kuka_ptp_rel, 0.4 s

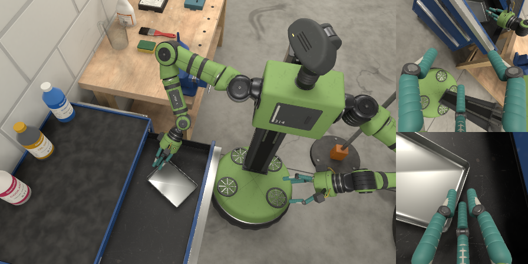R joints 56 112 -113 135 -19 -46 -121, 305 -496 885, 67 -36 -65, 25 -72 65, 20. L joints 73 63 -72 137 -79 44 57, 352 27 1068, 7 -82 -57, -22 -57 79, 83. Torso joints 747. Camera 753 -216 2014, -50 -11 -86, -23 97 1

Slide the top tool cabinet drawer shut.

R: PTP_REL {A1 -3.71, A2 0.65, A3 18.39, A4 4.05, A5 21.15, A6 -2.10, A7 -12.75}
L: PTP_REL {A1 0.15, A2 -0.51, A3 -0.04, A4 -0.49, A5 0.02, A6 0.23, A7 0.11}
